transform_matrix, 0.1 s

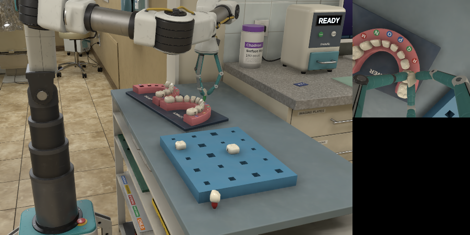R 568 -133 116, 0 0 -100, 19 -98 0, 13, tips 0 -12 199, 12 7 199, -10 6 199. Base. Camera 66 -1328 527, 29 88 -37, 95 -31 2
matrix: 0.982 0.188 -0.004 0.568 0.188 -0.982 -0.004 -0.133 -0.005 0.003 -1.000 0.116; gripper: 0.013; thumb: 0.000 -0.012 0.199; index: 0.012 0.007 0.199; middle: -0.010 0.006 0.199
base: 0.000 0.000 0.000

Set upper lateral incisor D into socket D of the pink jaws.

matrix: 0.984 -0.176 0.001 0.550 -0.176 -0.984 0.003 -0.050 0.001 -0.004 -1.000 0.116; gripper: 0.000; thumb: 0.000 -0.001 0.195; index: -0.002 -0.001 0.193; middle: 0.004 -0.003 0.193
